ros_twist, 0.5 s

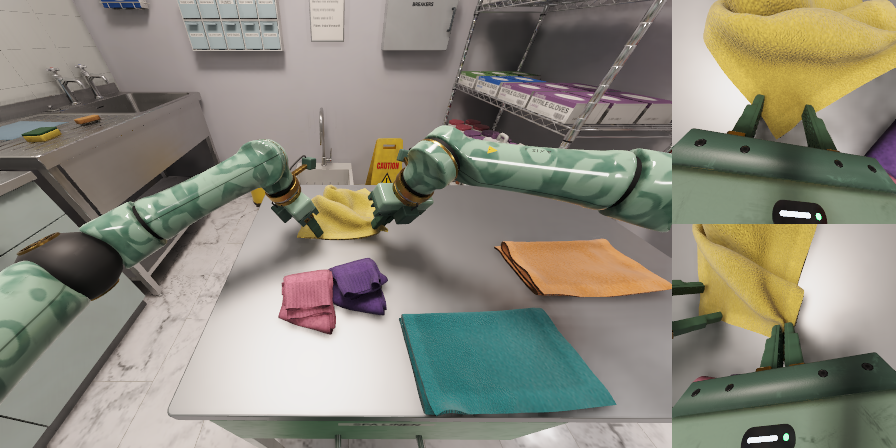R 623 -98 891, 34 29 -90, 29 -94 -19, 5. L 654 62 858, 24 -32 -92, -78 -62 1, 52. Base. Head 0 40. Camera 226 0 1221, 77 0 -64, 0 -100 0

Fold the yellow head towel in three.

right_twist: {linear: {x: 0.000, y: 0.000, z: 0.000}, angular: {x: 0.00, y: 0.00, z: 0.00}}
right_gripper: {position: 0.003}
left_twist: {linear: {x: -0.009, y: -0.008, z: 0.000}, angular: {x: 0.00, y: -0.01, z: 0.00}}
left_gripper: {position: 0.039}
cmd_vel: {linear: {x: 0.000, y: 0.000}, angular: {z: 0.000}}
head: {pan: 0.00, tilt: 0.00}
